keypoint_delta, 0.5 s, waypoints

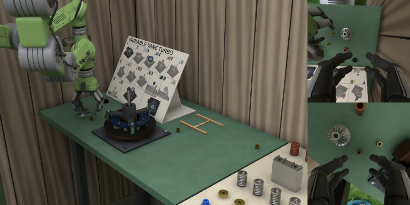R -289 719 1604, 0 100 -1, 99 0 -14, 49, tips 19 -32 146, 18 33 146, -18 33 146, -18 -32 146. L -326 588 1767, 0 100 0, -64 0 77, 29, tips 19 23 147, 18 -22 147, -18 -23 146, -18 23 147. Base. Camera 773, -1 40 92, 100 3 0

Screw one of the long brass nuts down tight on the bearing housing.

R501514499504500502495500503t500503500i500497500m500497500r500502500 L500500500503500496497500503i500500500m500500500r500500500 B500500500
